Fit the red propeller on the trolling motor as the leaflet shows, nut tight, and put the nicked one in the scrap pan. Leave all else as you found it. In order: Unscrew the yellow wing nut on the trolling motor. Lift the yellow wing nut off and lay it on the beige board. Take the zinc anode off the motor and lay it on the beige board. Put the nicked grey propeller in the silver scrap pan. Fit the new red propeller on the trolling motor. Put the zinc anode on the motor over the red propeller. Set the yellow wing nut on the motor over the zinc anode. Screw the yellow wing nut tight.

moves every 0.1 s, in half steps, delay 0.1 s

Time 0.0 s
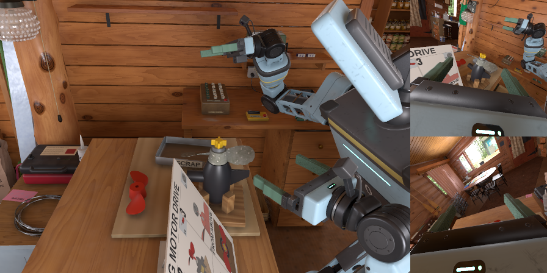C529 R506563487405506470474534590110e579623543 L542591378442506581581498558110e591656303

hold
R500494500 L500494500
R503482500e516474510 L500482500e504480492
R504468502e524454514 L503468500e510462487
R504454502500500503500e526442512 L503454500500500503500e510448487
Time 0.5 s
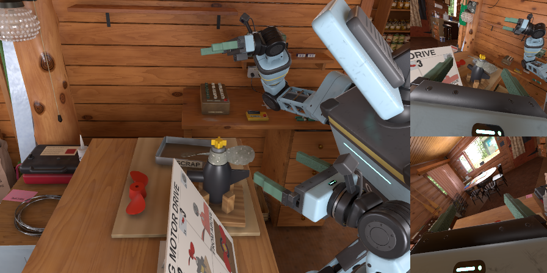C529 R507560487405506470474534590110e580620544 L542588378442506581581498558110e591654303

R503444500e524432514 L503446500e504442489
R503442500e520428512 L501444502e501440492
R503452500e515442506 L500454500e509448495
R502458499500500500500e514448504 L502456499500500500500e515452496
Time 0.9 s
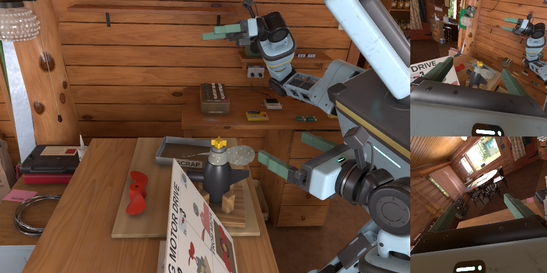C529 R507548488405505470473534590110e585606547 L543577378442506581581499558110e592642300

R500456500e514448504 L502456499e516450497
R501456502e517450504 L501458502498500501500e519452497
R501458502e519448505 L501458502e522450498
R503456500e521442506 L500456500e523448496
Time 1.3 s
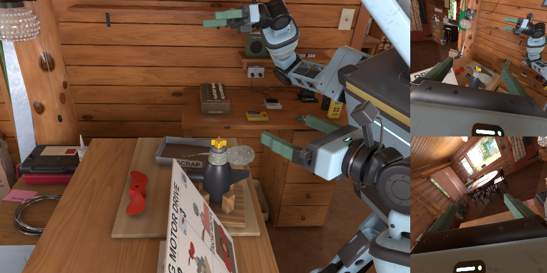C529 R508539488405505470473534590110e589594548 L543567378442506581581500558110e595631299

R502460499500500500500e524440506 L500460500e526450497
R497466500e528440508 L499466498e532452497
R494476499e529444507 L496476498502500499500e540458498
R492494499500500497500e524456506 L494492499502500496500e536470499
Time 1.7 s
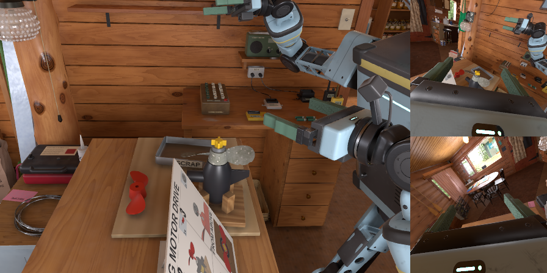C529 R508530488405504470473534590110e594581550 L543559378442506581581500558110e600620299

R490508498502500496500 L494504499e519488497
L496508498
hold
L503492500
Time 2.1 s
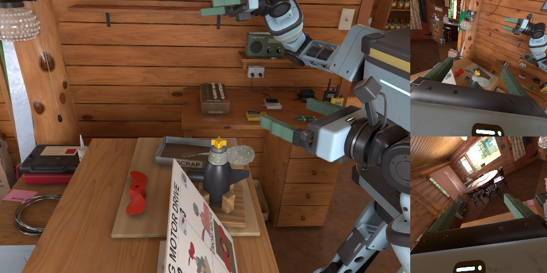C529 R506532487405507470474534590110e597576550 L542560378442507581581498558110e606617299

hold
hold
R498502501496500498500
R496508501492500494500
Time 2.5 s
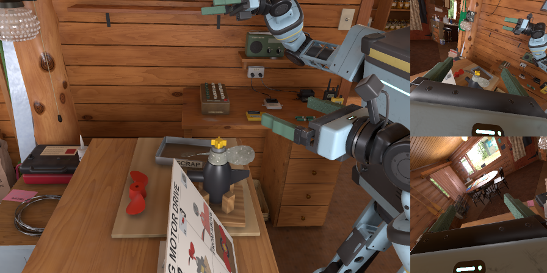C529 R506531487405506470474534590110e597575550 L542559378442506581581498558110e605617298

R493514501487500490500e495506497
R490520500481502487500e491510495
R487530497475502482500e486516493
R483538496470500476500e486516493
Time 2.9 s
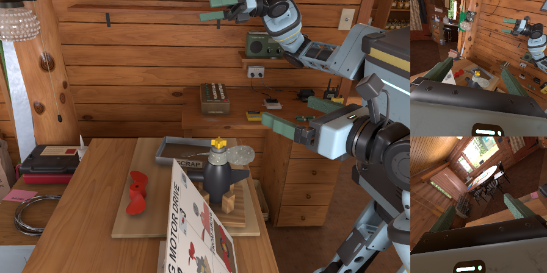C529 R504535487405511470478546586110e596577550 L542559378442506581581498558110e605616298

R482542491464500472500e481516490
R481548487462502469500e480518488
R481558480458502465500e474520485
R480556473454504460500e470518483
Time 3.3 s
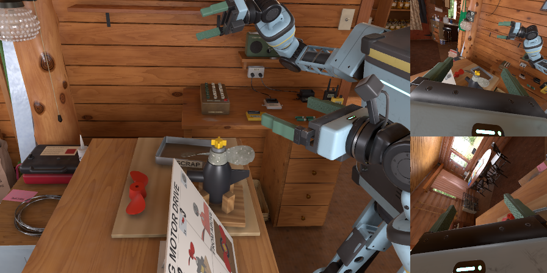C529 R500545485409522465491571570110e592581548 L542559378442506581581498558110e605617298

R481564464453504456500e468518480
R486562455453504453500e467516478
R488568445452504449500e460516474
R490568435454506445500e455514470
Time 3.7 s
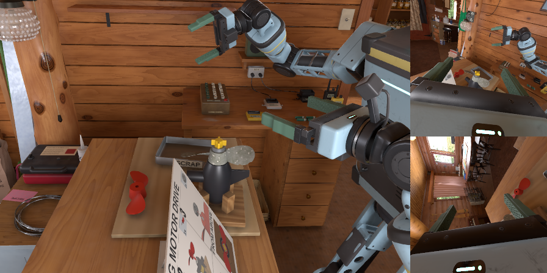C529 R496559476418538457520589541110e585585544 L542559378442506581581498558110e605616298

R497564427458508444500e452508467
R503558422462510441500e451502466
R510558419467512439500e448498462
R516556416472512438500e448492460
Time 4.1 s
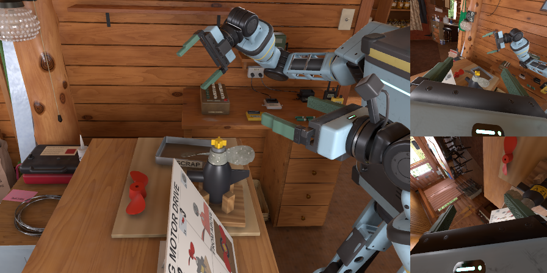C529 R496572461436556447560579511110e575587537 L542559378442506581581498558110e605617298

R521552415479514437500e449486457
R526548419486518439500e449478454
R530544423493520441500e450474456
R532540432500522443500e453468456
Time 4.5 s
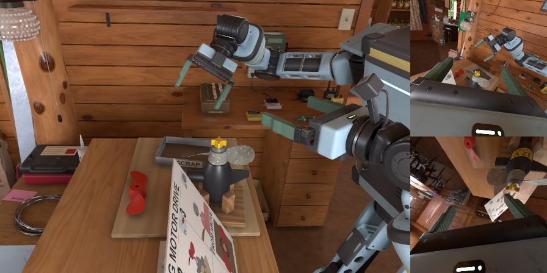C529 R501584443459573445589545493110e564584527 L542559378442506581581498558110e605616298

R532536442505526446500e457464455
R533528452510528453500e461460457
R534528459515530456500e464458457
R531526469519532461500e470456457
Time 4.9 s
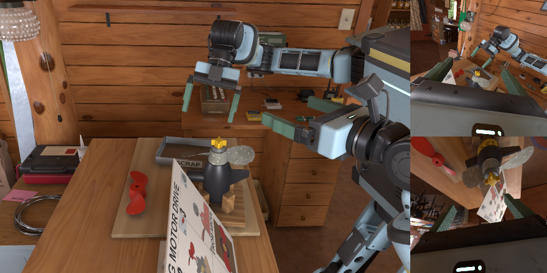C529 R508591431480587454597509476110e555577518 L542559378442506581581498558110e605616298

R526518478523532468500e475452461
R524516488522532474500e479454463
R521514493523532478500e482458466
R516506497524532482500e486456467
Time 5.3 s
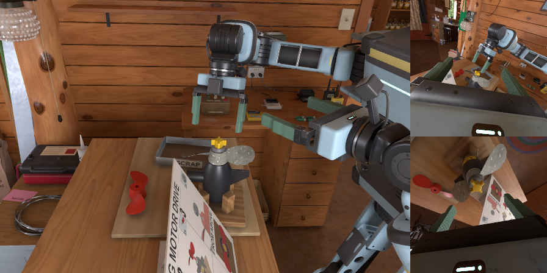C529 R514596426493596473588493453110e549567509 L542559378442506581581498558110e605617298

R513506503524530485500e489458471
R509504505521528491500e494462477
R508502506518526493500e496468480
R506498508516522494500e496472483
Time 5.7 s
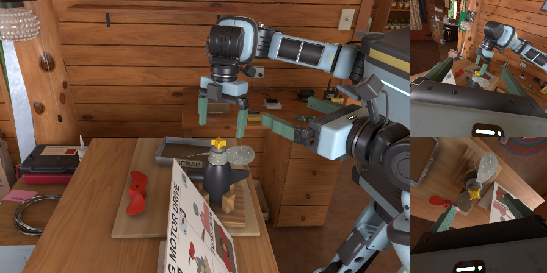C529 R516597427498599490575495434110e547558503 L542559378442506581581498558110e605617298

R504500507515518496500e496478483
R502500506510514497500e498484488
R501494504506508501500
R501502504503504500500
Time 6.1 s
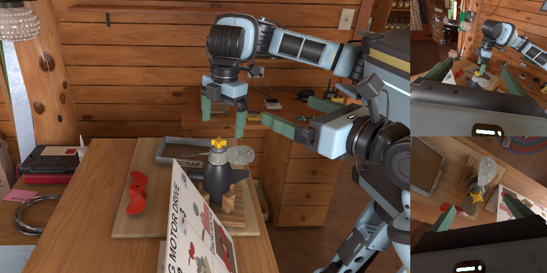C529 R517596428500600499565499424110e546553500 L542559378442506581581498558110e605616298

hold
hold
hold
R497516500500498500460
R493534501500498500460
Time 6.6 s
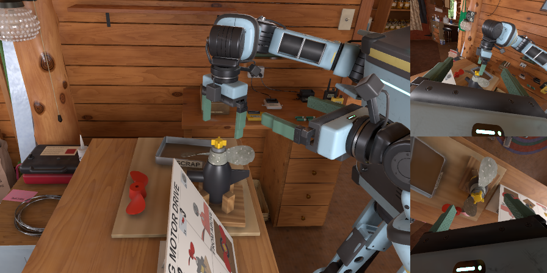C529 R517597429500600500565500424110e546553499 L542559378442506581581498558110e605617298

R494546502500498500460
R494546502500498500460
R498538501500498500469
R500526500
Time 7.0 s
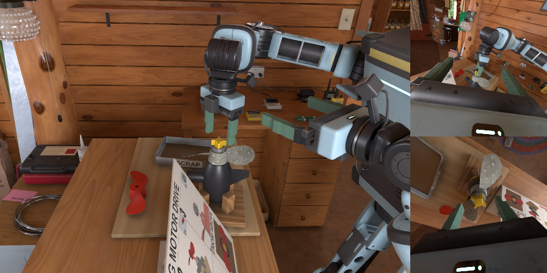C529 R516605429500600500566500425064e546557500 L542559378442506581581498558110e605617298

R500512500
hold
hold
R500500500500500500460
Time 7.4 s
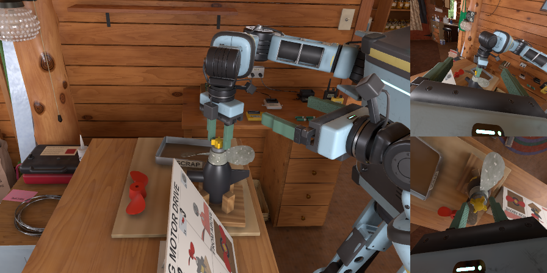C529 R516609429500600500566500425047e545559500 L542559378442506581581498558110e605616298

R500500500500500500460
R500500500500500500467
hold
hold
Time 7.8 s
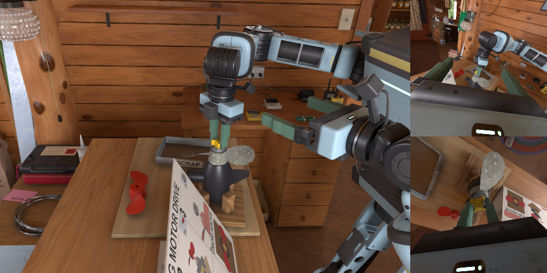C529 R515609429500600500567500425027e545559500 L542559378442506581581498558110e605617298

hold
R501500502500458500500e500496500
R501500502500414500500
R501500502502394499500
R501500502502392499500e499502498
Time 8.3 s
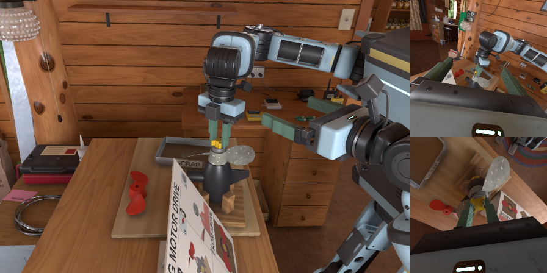C529 R515609429500600500585500448027e545559500 L542559378442506581581498558110e605617298

R501500502500392500500
R501500502502392499500
R501500502502394499500e499502498
R501500502500394500500
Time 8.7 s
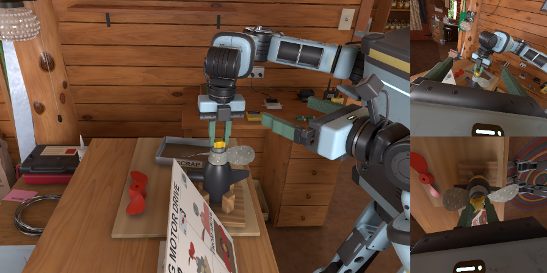C529 R515609429500600500597500525027e545560500 L542559378442506581581498558110e605617298

R501500502502394499500
R501500502502394499500e500500497
R501500502502394499500
R501500502502392499500
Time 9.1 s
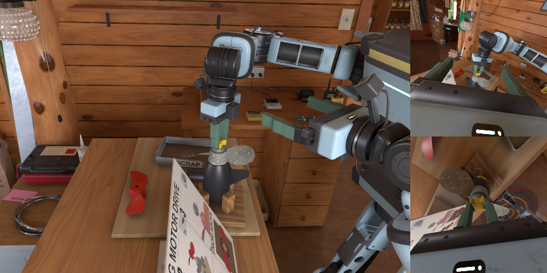C529 R515609429499600500551501586027e545561500 L542559378442506581581498558110e605617298

R501500502502392499500
R501500502502398499500e499500498
R501500502502422499500
R501500502502450499519
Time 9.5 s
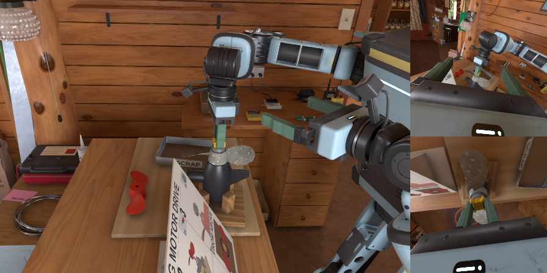C529 R515608429500600499476500597027e545562500 L542559378442506581581498558110e605617298

R501500502502476499500
hold
hold
R499500498500508500500
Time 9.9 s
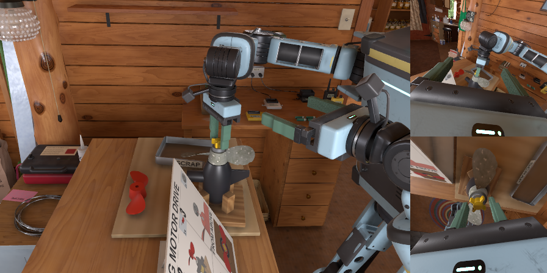C529 R516609429500600500454500589046e545562500 L542559378442506581581498558110e605617298

R500500500500546500500
R500500500500588500500e500494500
R500500500500608500500
R500498500501612502500
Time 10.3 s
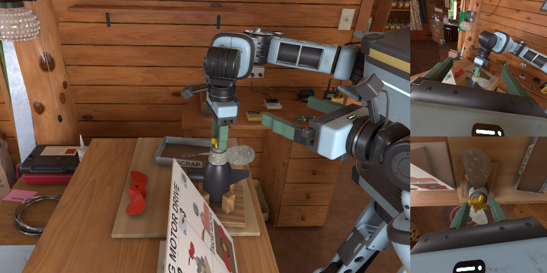C529 R516609429500600500486500599046e545561500 L542559378442506581581498558110e605617298

R500500500501612502500e500494500
R500500500500612500500
R500500500500612500500
R500500500500612500500e502494499
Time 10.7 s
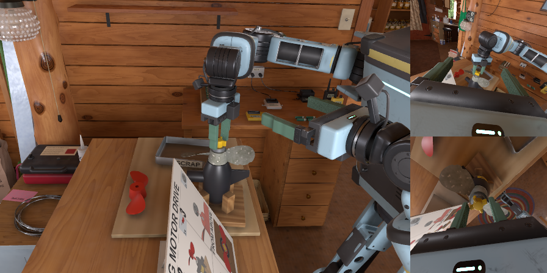C529 R516609429500600500563500577046e545560500 L542559378442506581581498558110e605617298

R500500500500612500500
R500498500501612502500
R500502500500612500500e500496500
R500500500500612500500
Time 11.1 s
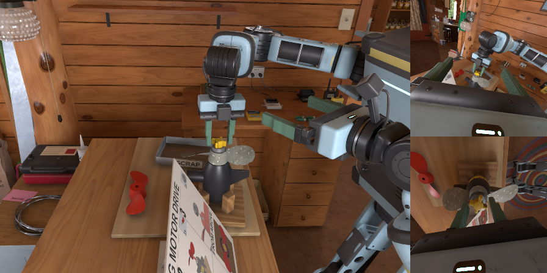C529 R516608429500600500600500505046e545560500 L542559378442506581581498558110e605617298

R500500500500612500500
R500500500500612500500e500494500
R500500500500612500500
R500500500500612500500
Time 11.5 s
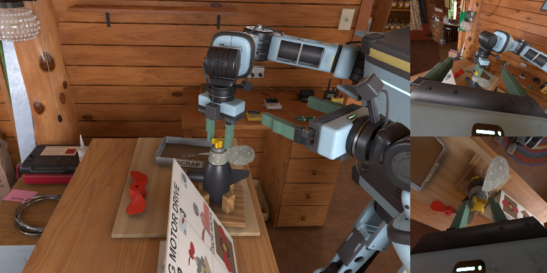C529 R516609429500600500571500430046e545559500 L542559378442506581581498558110e605617298

R500500500500612500500e502492499
R500500500501612502500
R500498500501612502500
R500502500500612500500
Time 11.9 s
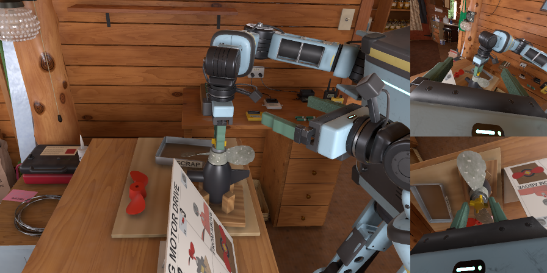C529 R515608429500600500496500400046e546557500 L542559378442506581581498558110e605616298

R500500500500612500500e501492502
R500500500500606500500
R500500500500580500500
R500500500500552500500
